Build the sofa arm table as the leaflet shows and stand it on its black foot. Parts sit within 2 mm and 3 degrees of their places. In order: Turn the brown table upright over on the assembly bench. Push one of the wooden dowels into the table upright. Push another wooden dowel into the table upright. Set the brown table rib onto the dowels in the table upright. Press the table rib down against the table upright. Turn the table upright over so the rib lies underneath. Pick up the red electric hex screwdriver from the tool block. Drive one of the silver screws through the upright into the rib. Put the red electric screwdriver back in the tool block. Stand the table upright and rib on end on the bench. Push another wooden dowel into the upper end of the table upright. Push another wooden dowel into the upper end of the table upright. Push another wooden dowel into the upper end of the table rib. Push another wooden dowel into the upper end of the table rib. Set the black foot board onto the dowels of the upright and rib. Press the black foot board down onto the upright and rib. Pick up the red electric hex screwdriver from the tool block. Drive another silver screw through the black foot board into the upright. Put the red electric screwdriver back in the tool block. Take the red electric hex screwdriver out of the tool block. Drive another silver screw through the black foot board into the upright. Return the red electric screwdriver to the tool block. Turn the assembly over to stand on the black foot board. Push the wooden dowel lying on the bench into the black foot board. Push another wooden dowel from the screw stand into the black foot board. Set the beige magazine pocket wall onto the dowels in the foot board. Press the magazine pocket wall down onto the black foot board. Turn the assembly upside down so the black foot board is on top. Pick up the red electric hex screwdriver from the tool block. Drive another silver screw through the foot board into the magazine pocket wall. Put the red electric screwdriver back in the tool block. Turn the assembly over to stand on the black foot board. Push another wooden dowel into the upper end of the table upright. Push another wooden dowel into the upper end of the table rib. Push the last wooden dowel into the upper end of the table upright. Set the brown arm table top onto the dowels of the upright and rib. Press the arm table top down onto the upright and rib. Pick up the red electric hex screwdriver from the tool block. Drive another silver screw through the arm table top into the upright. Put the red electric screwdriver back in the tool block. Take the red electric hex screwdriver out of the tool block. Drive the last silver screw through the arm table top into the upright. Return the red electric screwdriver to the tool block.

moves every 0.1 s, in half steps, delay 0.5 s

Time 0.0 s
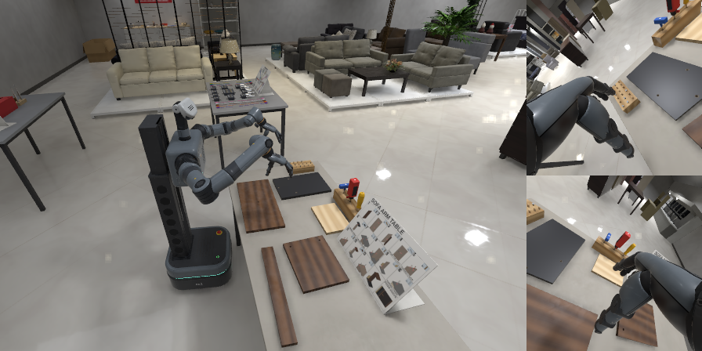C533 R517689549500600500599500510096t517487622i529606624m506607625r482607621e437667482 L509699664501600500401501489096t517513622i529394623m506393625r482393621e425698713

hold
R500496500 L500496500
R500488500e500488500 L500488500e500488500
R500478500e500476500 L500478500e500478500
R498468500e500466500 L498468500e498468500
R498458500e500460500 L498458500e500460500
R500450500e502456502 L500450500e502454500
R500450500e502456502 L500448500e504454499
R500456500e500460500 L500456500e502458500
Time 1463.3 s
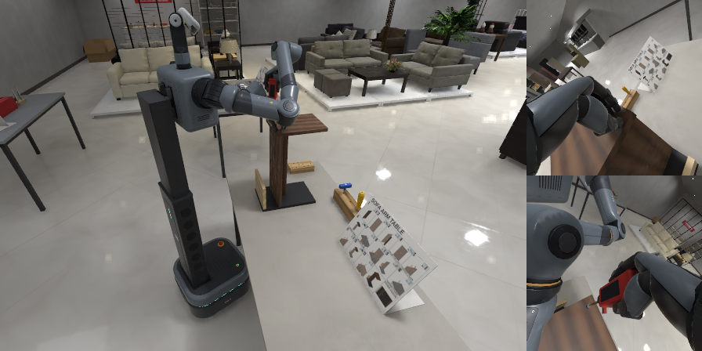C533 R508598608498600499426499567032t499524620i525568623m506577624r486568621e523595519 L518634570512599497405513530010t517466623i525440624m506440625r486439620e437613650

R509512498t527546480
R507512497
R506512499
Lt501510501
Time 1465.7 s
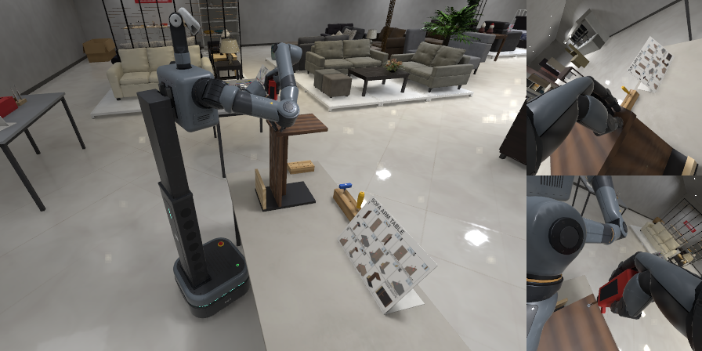C533 R508600608498600499425500566034t502523621i525568624m506577625r486567621e523596518 L518634570512599496405513530010t517466623i525440624m506440625r486439620e437613650

hold
hold
hold
hold
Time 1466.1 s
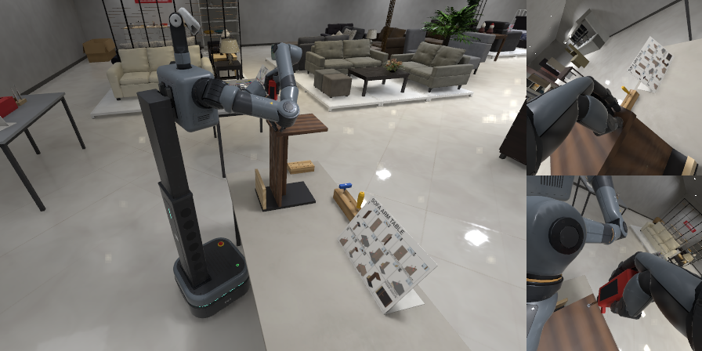C533 R508600608498600499425500566034t502523621i525569624m506577625r486567621e523596518 L518634570512599496405513530010t517466623i525440624m506440625r486439620e437613650

hold
hold
hold
hold
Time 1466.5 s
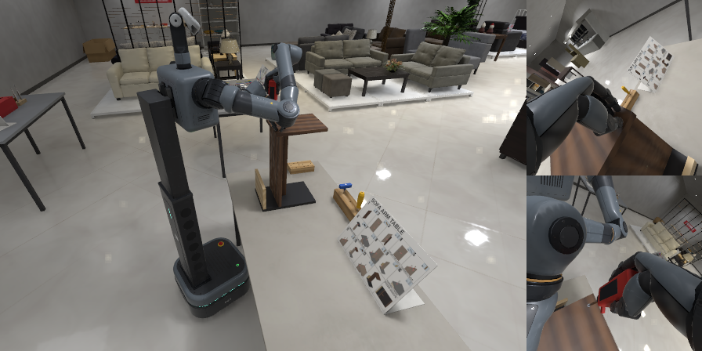C533 R509600608498600498425500566034t503522621i526569624m506577625r486567621e523596518 L518634570512599496405513530010t517466623i525440624m506440625r486439620e437613650

hold
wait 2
Rt526548477r499500500
hold
hold
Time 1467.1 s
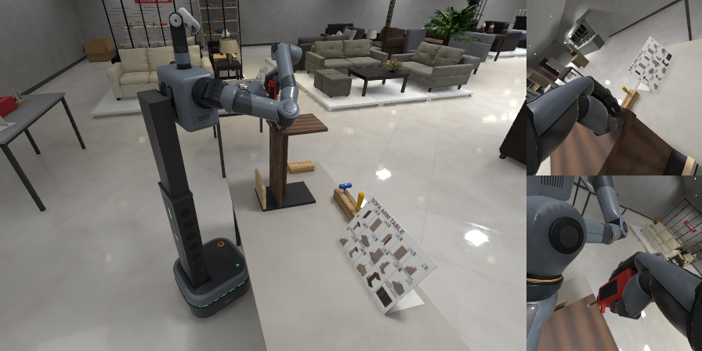C533 R509600608498600498425500566034t503522621i526569624m506577625r486567621e523596518 L518634570512599496405513530010t517466623i525440624m506440625r486439620e437613650

hold
hold
hold
hold
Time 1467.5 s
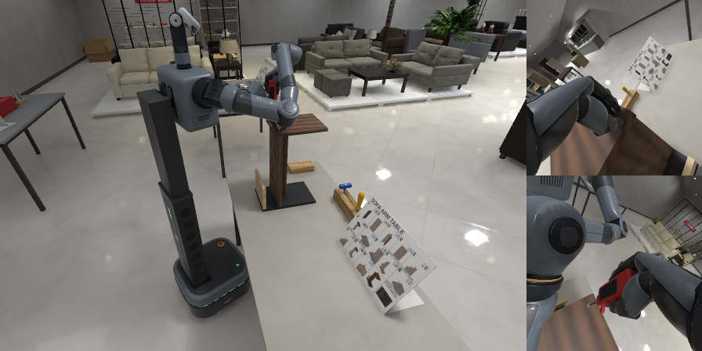C533 R509600608498600498425500566034t505522622i526569624m506576625r486567621e523596518 L518634570512599496405513530010t517466623i525440624m506440625r486439620e437613650

Rt522548477
hold
hold
hold
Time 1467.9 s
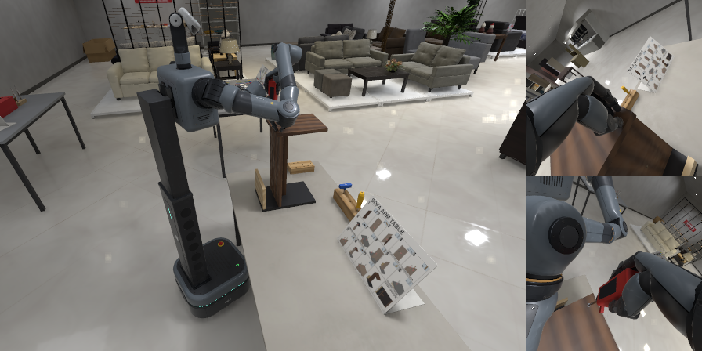C533 R509600608499600498425500567034t506522622i526570624m506576625r486567621e523596518 L518634570512599497405513530010t517466623i525440624m506440625r486439620e437613650

hold
hold
R504510499t521548478
R504512499
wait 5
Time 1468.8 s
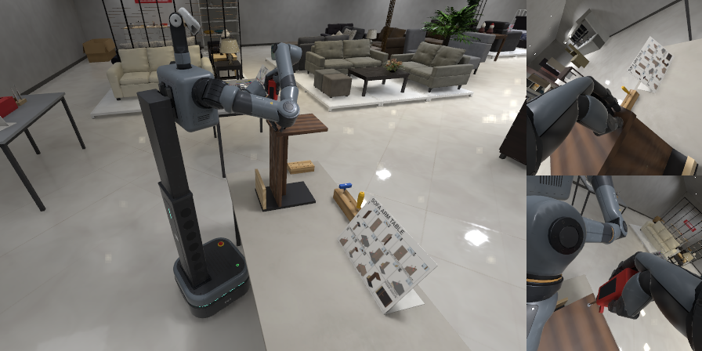C533 R509600608499600498426500567035t507522622i526570624m506576625r486567621e523596518 L518634570512599497405513530010t517466623i525440624m506440625r486439620e437613650

hold
hold
hold
R508512500
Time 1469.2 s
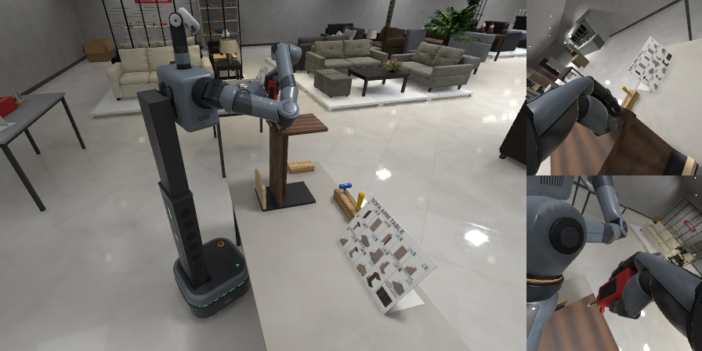C533 R508600607499600499425500566034t505522622i526569624m506577625r486567621e523596518 L518634570512599497405513530010t517466623i525440624m506440625r486439620e437613650

hold
hold
R508514502
R508516502
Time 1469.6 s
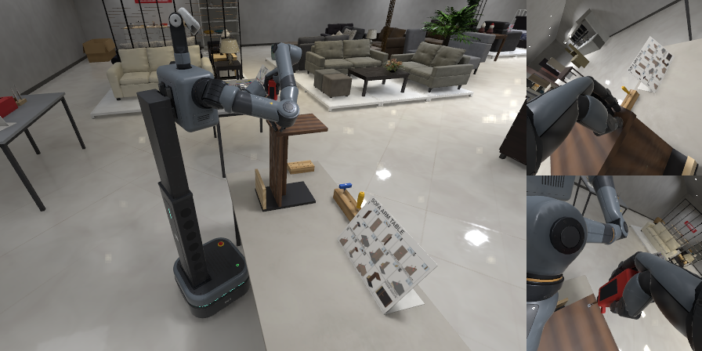C533 R508600607498600498425500566034t502523621i526569624m506577625r486567621e523596518 L518634570512599497405513530010t517466623i525440624m506440625r486439620e437613650

hold
hold
R508518500
hold
hold
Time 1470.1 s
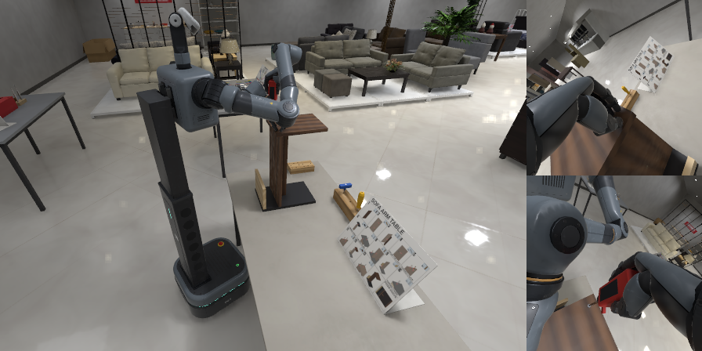C533 R508600607498600499424500565033t502523621i525568624m506577625r486567621e523596518 L518634570512599497405513530010t517466623i525440624m506440625r486439620e437613650

hold
Rt519545480
hold
hold
hold
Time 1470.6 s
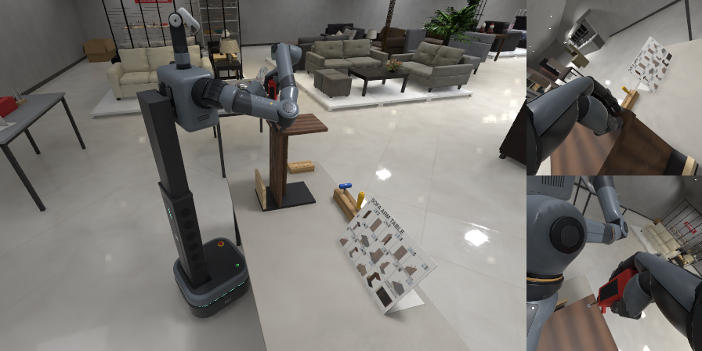C533 R508600607498600499425500566034t502523621i525568624m506577625r486567621e523596518 L518634570512599497405513530010t517466623i525440624m506440625r486439620e437613650

hold
hold
hold
Rt523545481r500499500
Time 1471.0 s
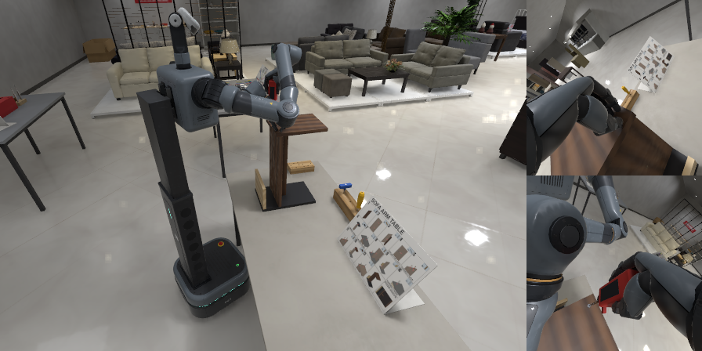C533 R508600608498600499425499567033t500523620i525568624m506578625r486567621e523596518 L518634570512599497405513530010t517466623i525440624m506440625r486439620e437613650

Lt502510502
hold
hold
hold
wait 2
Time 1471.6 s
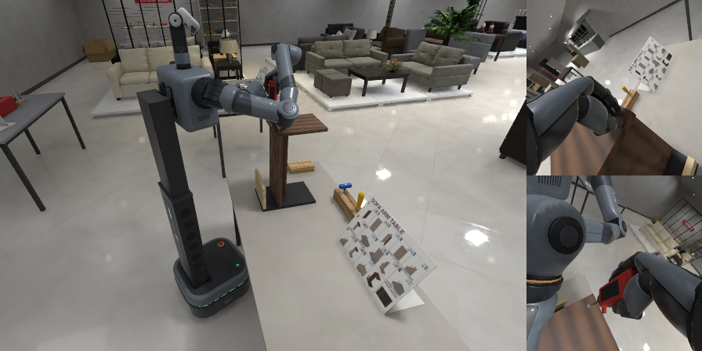C533 R508600608498600499426499567033t499524620i525568624m506578625r486567621e523596518 L518634570512599497405513530010t517466623i525440624m506440625r486439620e437613650

Rt524545481
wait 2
R506514499496504499500 Lt501511502
R506510499496502499500
R506508499499500498500t525545480
R506506499499500498500
R504502499
R504502499498502500500
R504502499
hold
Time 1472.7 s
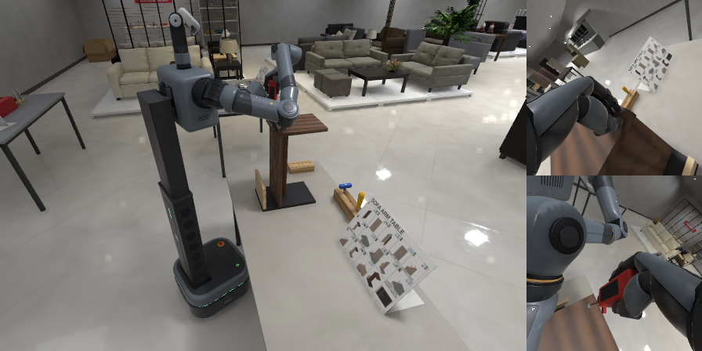C533 R508600608498600498425500566033t500523621i525568624m506577625r486567621e523596518 L518634570512599497405513530010t517466623i525440624m506440625r486439620e437613650

hold
R504502499499502498500 Lt501509502
hold
R504500501500500498500
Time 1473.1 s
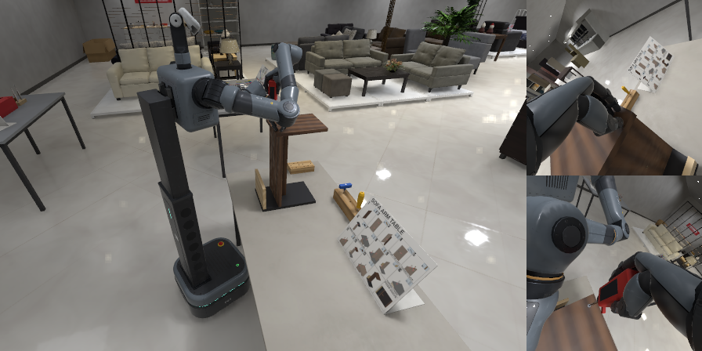C533 R508600607498600498423500564034t502523621i526569624m506577625r486567621e523596519 L518634570512599496405513530011t517467623i525440624m506440625r486439620e437613650

hold
R504500499500500498500
Lt500509502
hold
hold
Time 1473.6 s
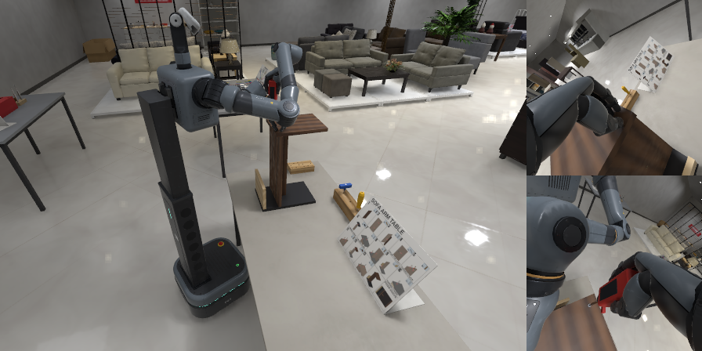C533 R509600607498600498422500562034t503523621i526569624m506577625r486567621e523596519 L518634570512599496405513530010t517467623i525440624m506440625r486439620e437613650

hold
R502500499498502500500
R504500499
R504500501500502498500
R504500501500500498500
hold
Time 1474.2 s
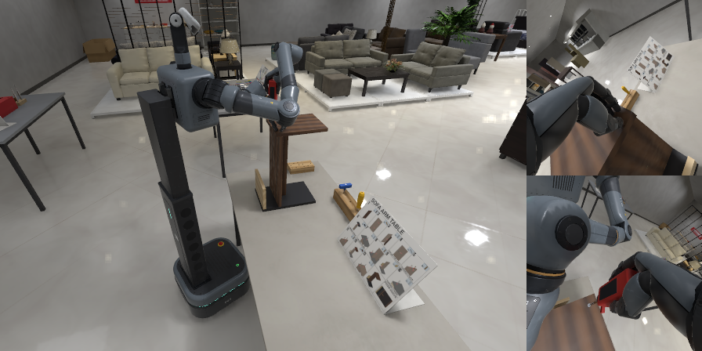C533 R509600607499600498420500560034t504523621i526569624m506577625r486567621e523596520 L518634570512599496405513530010t517467623i525440624m506440625r486439620e437613650

R504500499500502500500t519546479i498474490m500480494 Lt500508501
hold
hold
Lt500508502
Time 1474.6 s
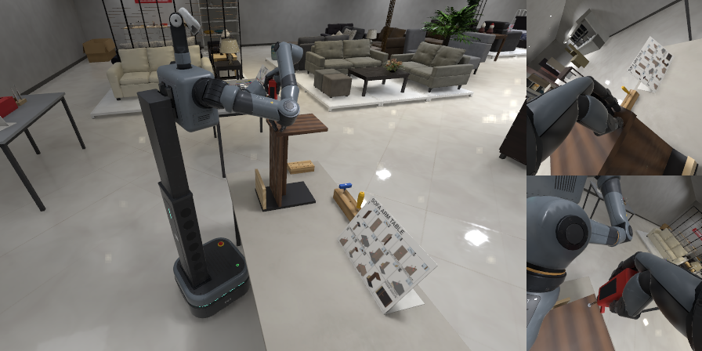C533 R509600607499600498419500559034t504522622i526569624m506577625r486566621e523595521 L518634570512599496405513530010t517467624i525440624m506440625r486439620e437613650

hold
hold
R502500500500502498500t518546480
R504500499500500498500 Lt500508502
hold
